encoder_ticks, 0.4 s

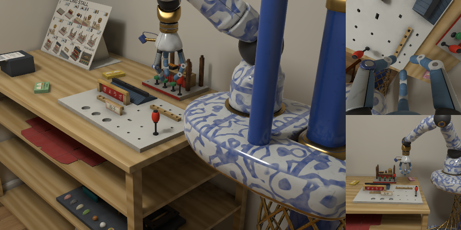R joints -51 49 -74 123 59 57 36, 436 -40 158, 1 -1 -100, -4 -100 1, 35, tips 0 -26 147, 22 13 147, -22 13 147. Torso joints 591. Base. Camera -528 890 647, 64 -64 -43, -70 -72 1
1464,2602,1206,3445,2716,2699,2455,35,0,-26,147,22,13,147,-22,13,147,591,0,0,2048

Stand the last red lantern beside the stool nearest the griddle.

1261,2584,1179,3558,2748,2660,2543,35,0,-25,146,22,13,147,-23,13,147,590,0,0,2048
